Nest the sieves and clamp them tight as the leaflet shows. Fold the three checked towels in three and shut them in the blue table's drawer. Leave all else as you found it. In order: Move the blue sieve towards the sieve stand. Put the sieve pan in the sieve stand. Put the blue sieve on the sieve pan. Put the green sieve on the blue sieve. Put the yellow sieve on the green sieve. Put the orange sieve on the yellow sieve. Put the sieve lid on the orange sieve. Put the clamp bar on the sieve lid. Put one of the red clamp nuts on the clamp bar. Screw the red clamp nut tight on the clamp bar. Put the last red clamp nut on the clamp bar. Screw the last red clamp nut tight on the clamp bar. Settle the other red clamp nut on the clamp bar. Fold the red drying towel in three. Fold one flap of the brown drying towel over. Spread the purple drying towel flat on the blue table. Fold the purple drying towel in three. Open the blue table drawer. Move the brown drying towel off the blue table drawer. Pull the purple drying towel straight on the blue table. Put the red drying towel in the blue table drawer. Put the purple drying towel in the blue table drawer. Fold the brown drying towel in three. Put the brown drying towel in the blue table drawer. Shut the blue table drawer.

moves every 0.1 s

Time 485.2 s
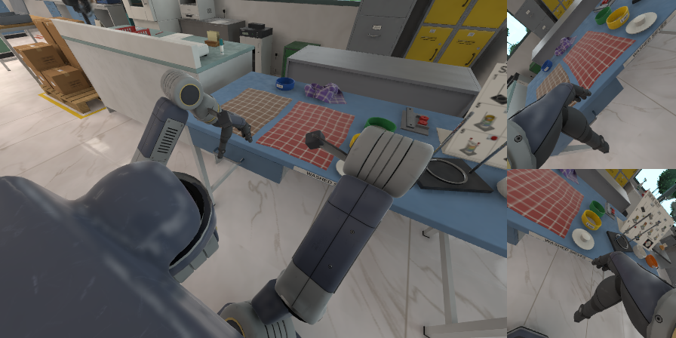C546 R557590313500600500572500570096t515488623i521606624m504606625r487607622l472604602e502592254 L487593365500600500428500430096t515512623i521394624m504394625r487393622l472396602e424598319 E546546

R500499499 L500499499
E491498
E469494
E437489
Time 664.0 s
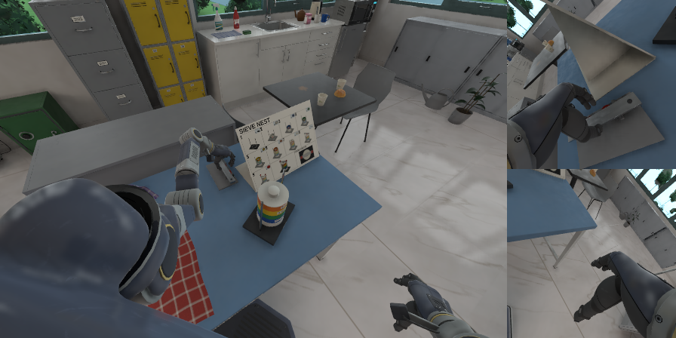C548 R599653268500600500549500587096t515488623i521602625m504607625r488607622l472605602e525630213 L467667405500600500416500446040t515480624i523426625m506426626r490460566l479461559e453616318 E530548

L498499497500501500500
L497500497500502500500
L497501497
L498502497500501500500
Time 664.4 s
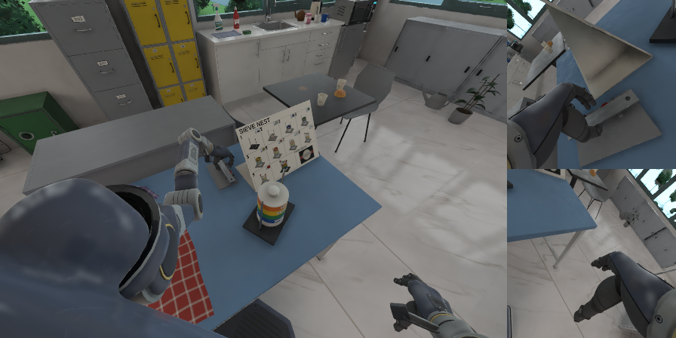C548 R599653268500600500549500587096t515488623i521602625m504607625r488607622l472605602e525630213 L465667405500600500415500447040t515480624i523426625m506426626r490460566l479461559e453616318 E530548

L499503497
L499504498
L500504499
L500503499
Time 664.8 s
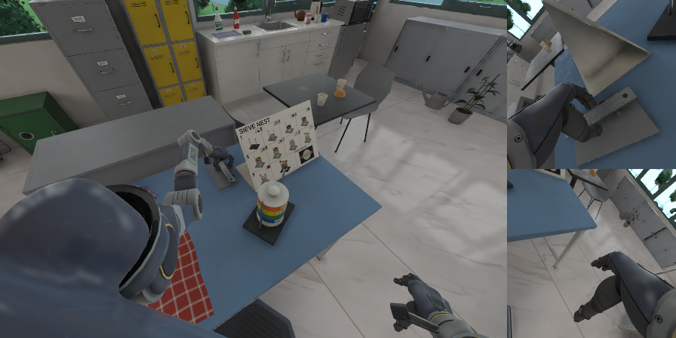C548 R599653268500600500549500587096t515488623i521602625m504607625r488607622l472605602e525630213 L465670404500600500415500448040t515480624i523426625m506426626r490460566l479461559e452616318 E530548

L500502499
hold
L501500499
hold
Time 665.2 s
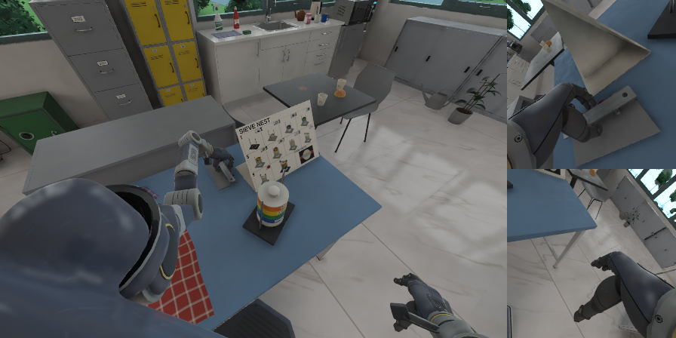C548 R599653268500600500549500587096t515488623i521602625m504607625r488607622l472605602e525630213 L465671404500600500415500448040t515480624i523426625m506426626r490460566l479461559e452616318 E530548

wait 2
Li500501500
hold
L500499498t500497500m500502500
Lt500492499i500504499m500504499r500500499l500500499
Lt500497500i500502500m500502500r500499500l500501500
Lt500492499i500505500m500504499r500499498l500500499
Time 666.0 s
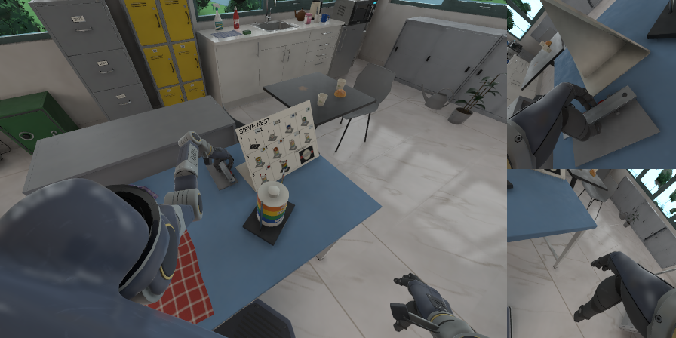C548 R599653268500600500549500587096t515488623i521602625m504607625r488607622l472605602e525630213 L465671404500600500415500448032t515475624i523429625m506429625r490460565l478461559e452616318 E530548

Lt500501500i500499500m500501500r500500501l500500501
Lt500496499i500502499m500503499r500501500l501500500
Lt501491498i500505499m500505499r500500497l501500497
Lt501485496i499508499m500508498r500500497l501500497
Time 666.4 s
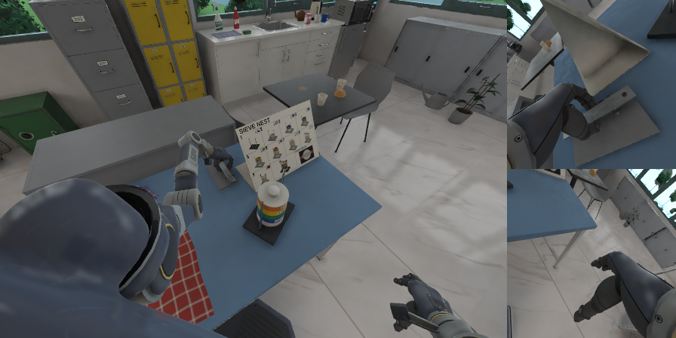C548 R599653268500600500549500587096t515488623i521602625m504607625r488607622l472605602e525630213 L465671404500600500415500448025t516471623i524432625m506432625r490460563l479461557e452616318 E530548

Lr500500497
Lt501487497i499507499m500507498r500500497l501500498
Lt501487497l500500498
Lt501486496i500507498m499508497r500500497l500500498
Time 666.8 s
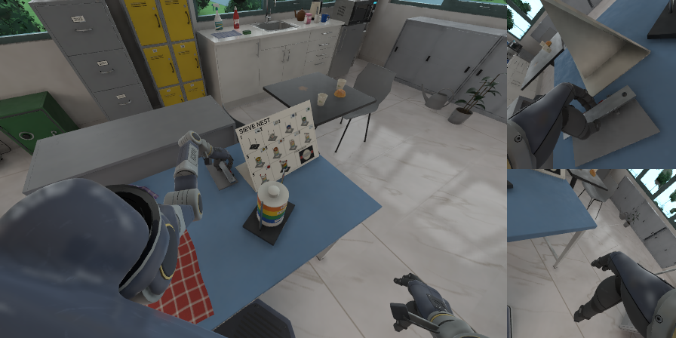C548 R599653268500600500549500587096t515488623i521602625m504607625r488607622l472605602e525630213 L465671404500600500415500448023t515471624i523433625m507433625r490460560l479461555e452616318 E530548

Lm499508498r500500497l500500498
hold
Lr500499498l500499498
hold
hold
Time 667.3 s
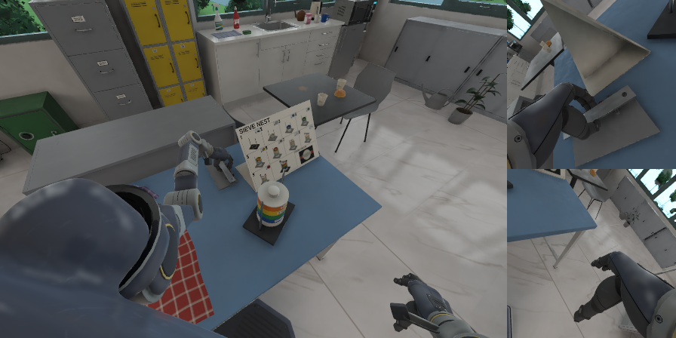C548 R599653268500600500549500587096t515488623i521602625m504607625r488607622l472605602e525630213 L465671404500600500415500448023t515471624i524433625m506433625r491459557l479460552e452616318 E530548

L500498499r499499499l500499499
L500496499
L500494499
L500492499r500498499l500499499
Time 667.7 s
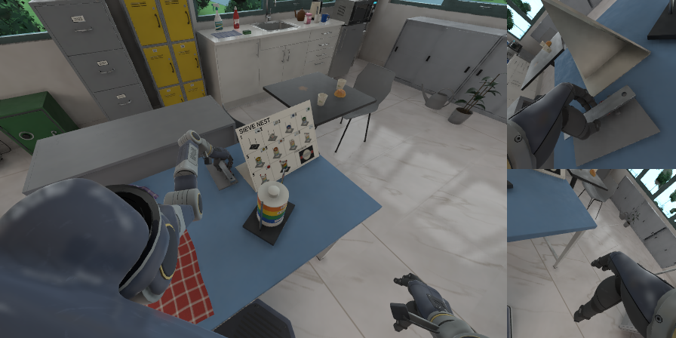C548 R599653268500600500549500587096t515488623i521602625m504607625r488607622l472605602e525630213 L465670404500600500415500448023t515471624i524433625m506433625r490459556l478459551e452616318 E530548

L501490499
L501489499
L500490498
L500491498
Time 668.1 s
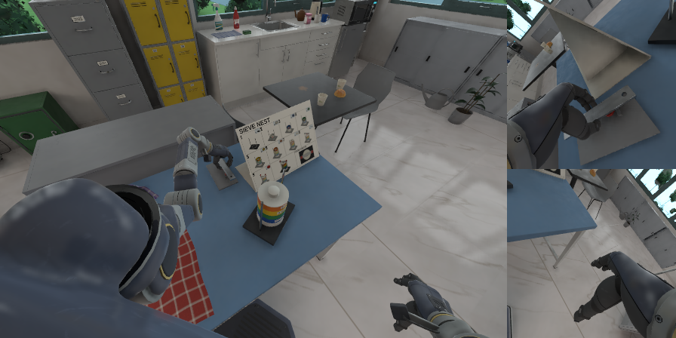C548 R599653268500600500549500587096t515488623i521602625m504607625r488607622l472605602e525630213 L465666404500600500415500448023t515471624i524433625m506433625r490457556l478458550e452616318 E530548

L500493499
hold
L500497499
hold
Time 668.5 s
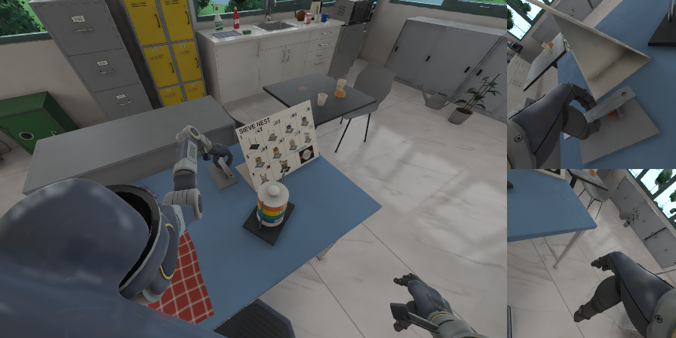C548 R599653268500600500549500587096t515488623i521602625m504607625r488607622l472605602e525630213 L465664404500600500415500448023t515471624i524433625m506433625r490457556l478458550e452616318 E530548

hold
hold
L501496496500501500500
L501492492500503500500
L500486486500505500500
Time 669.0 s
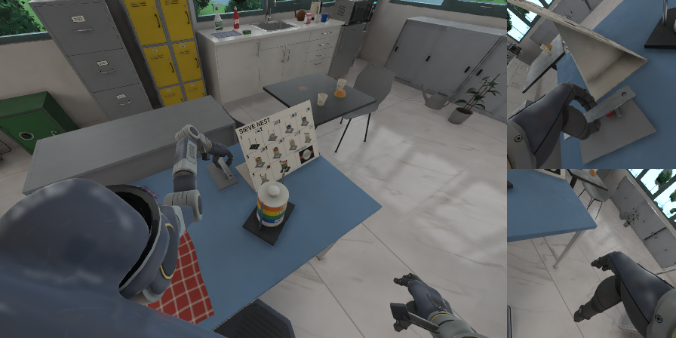C548 R599653268500600500549500587096t515488623i521602625m504607625r488607622l472605602e525630213 L465663403500600500414500450023t515471624i524433625m506433625r490457556l478458550e452616318 E530548

L500481481500506500500e495507491
L500476477500508500500
L502473474500510500500
L504471472500512500500
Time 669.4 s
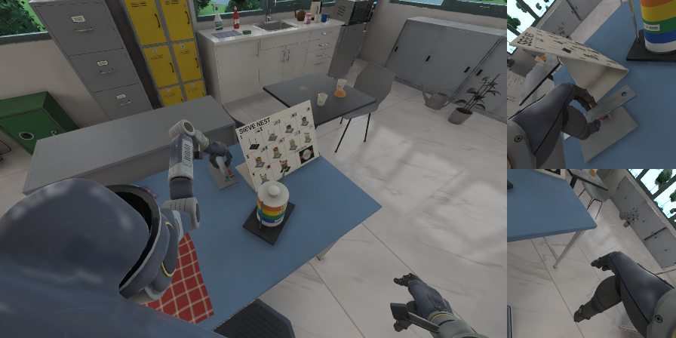C548 R599653268500600500549500587096t515488623i521602625m504607625r488607622l472605602e525630213 L465652392500600500407500462023t515471624i524433625m506433625r490457556l478458550e451620314 E530548

L506472471500513500500
L508472471499514500500
L509471470499516500500
L510471471500516500500
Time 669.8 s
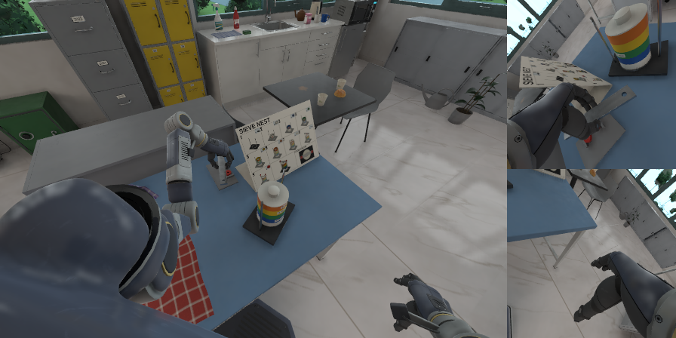C548 R599653268500600500549500587096t515488623i521602625m504607625r488607622l472605602e525631213 L468642382499600500402500481023t515471624i524433625m506433625r490457556l478458550e450621312 E530548

L511472472500516499500
L513474474499516499500e491496503
L515476476499516500500e476492502
L516479479499516500500e472489503
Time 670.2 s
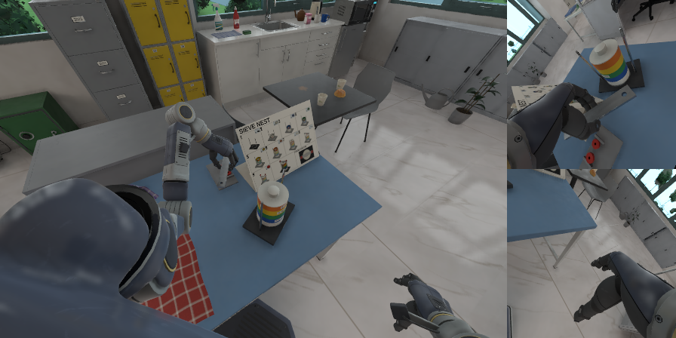C548 R599653268500600500549500587096t515488623i521602625m504607625r488607622l472605602e525631213 L474630369500600500400500507023t515471624i524433625m506433625r490457556l478458550e446620312 E530548

L519483481499516500500e477488506
L521485483500516500500e484488508
L522486484500516499500e489487510
L522486485499516499500e492486512
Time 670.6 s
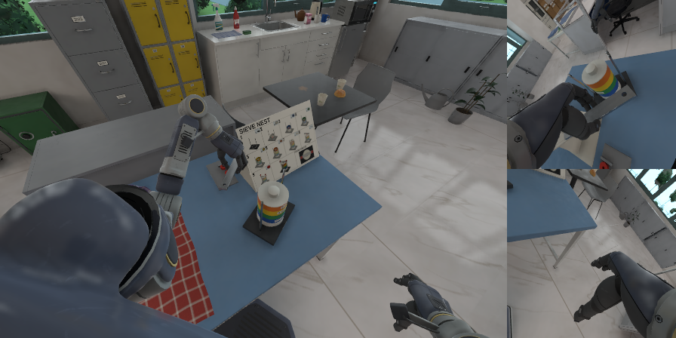C548 R599653268500600500549500587096t515488623i521602625m504607625r488607622l472605602e525631213 L483624362500600500405500531023t515471624i524433625m506433625r490457556l478458550e438615315 E530548

L522486485499516500500e494485513
L523487485500514500500e495485513
L524489485500512499500e494485512
L525492485500509499500e494485510
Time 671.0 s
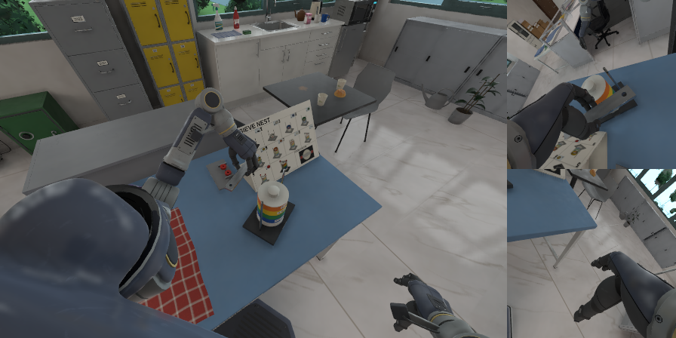C548 R599653268500600500549500587096t515488623i521602625m504607625r488607622l472605602e525630213 L493619356500600500413500550023t515471624i524433625m506433625r490457556l478458550e436608320 E530548

L526495485500506500500e495486509
L527498485e495487508
L528500486e496487508
L526500487e498489507
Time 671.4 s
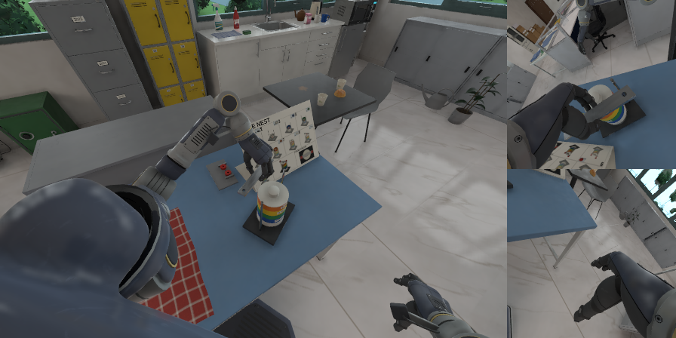C548 R599653268500600500549500587096t515488623i521602625m504607625r488607622l472605602e525631213 L505619351499600500415499553023t515471624i524433625m506433625r490457556l478458550e433602324 E530548

L522500488500500499500e503495505
L515499491
L509499495
L504499497
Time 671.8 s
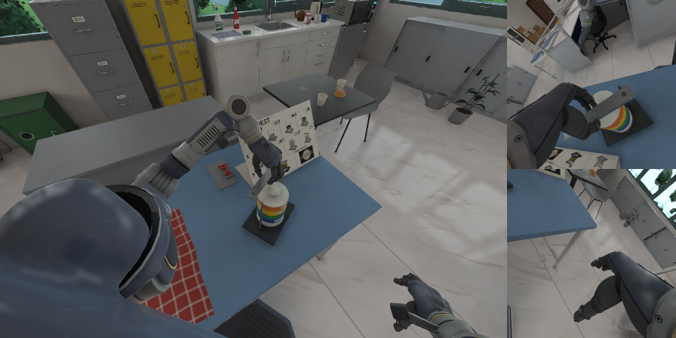C548 R599653268500600500549500587096t515488623i521602625m504607625r488607622l472605602e525630213 L511619348500600500415500553023t515471624i524433625m506433625r490457556l478458550e435601326 E530548

hold
hold
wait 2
L500500499
hold
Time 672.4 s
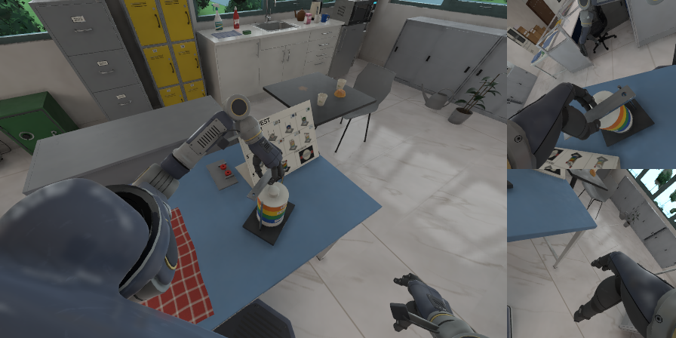C548 R599653268500600500549500587096t515488623i521602625m504607625r488607622l472605602e525630213 L511619348500600500415500553023t515471624i524433625m506433625r490457556l478458550e435601326 E530548

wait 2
L501499498
L502499497
L505499496501500500500i498507498m500508496
L507500494
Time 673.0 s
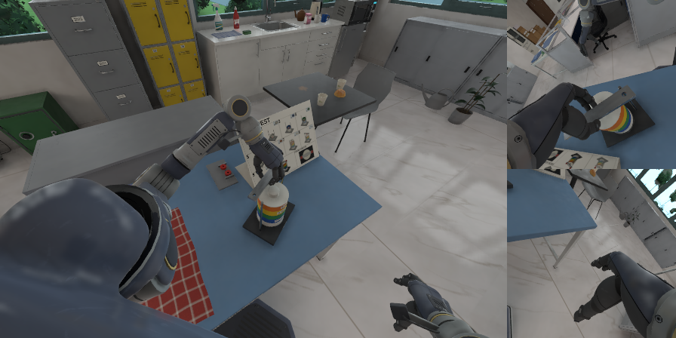C548 R599653268500600500549500587096t515488623i521602625m504607625r488607622l472605602e525630213 L512619347500600500415500553023t515471624i523433625m506433625r490457556l478458550e436601326 E530548

L509500493501500499500
L509499492
L508499493501500499500
L508500494
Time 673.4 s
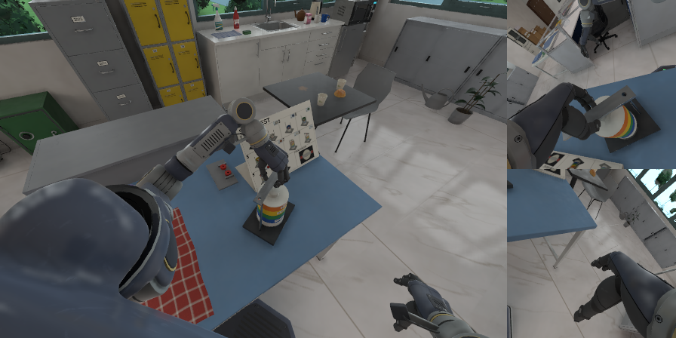C548 R599653268500600500549500587096t515488623i521602625m504607625r488607622l472605602e525630213 L516619345501600501415500553023t516471624i522433625m506433624r490457556l478458550e437602326 E530548

L506500495501500500500
L503500496
L501500498
hold
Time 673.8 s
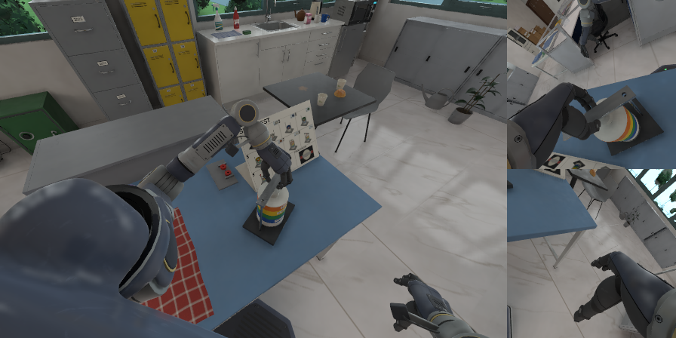C548 R599653268500600500549500587096t515488623i521602625m504607625r488607622l472605602e525630213 L518620344501600502415500553023t516471624i522433625m506433624r490457556l478458550e438603326 E530548

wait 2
L500500498t500486497m500507498
hold
L500500499
L499501499
